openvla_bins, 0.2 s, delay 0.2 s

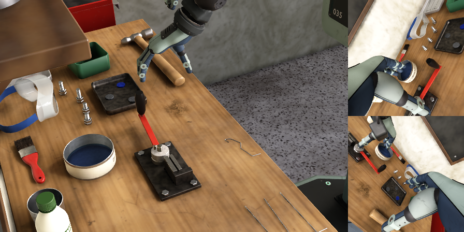R 40 -270 1176, 6 80 60, -91 28 -29, 81, tips 13 -10 103, 18 89 104, 3 90 105, -11 90 102. L -17 -96 1081, 6 80 60, 100 -8 1, 81, tips 13 10 103, 18 -89 104, 3 -89 105, -11 -90 102. Camera 1650, -6 -80 -60

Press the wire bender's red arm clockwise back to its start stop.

128 128 128 128 128 128 255 128 128 128 128 128 128 128 128 128 128 128 128 117 138 150 128 131 130 255 128 128 128 128 128 128 128 128 128 128 128 128
